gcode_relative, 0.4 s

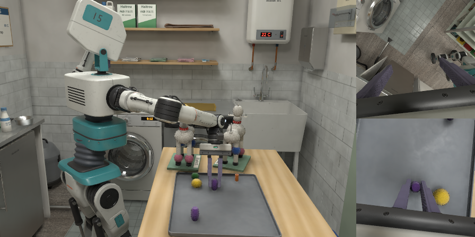R 227 -589 31, -25 -24 -94, -69 73 0, 26. L 350 476 437, 0 0 -100, 0 -100 0, 128. Base. Camera -689 -1346 621, 66 71 -25, 73 -68 1

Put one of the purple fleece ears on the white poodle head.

T1 G91 G1 X0.0 Y0.0 Z19.0 A0.0 B0.0 C0.0 S15.8
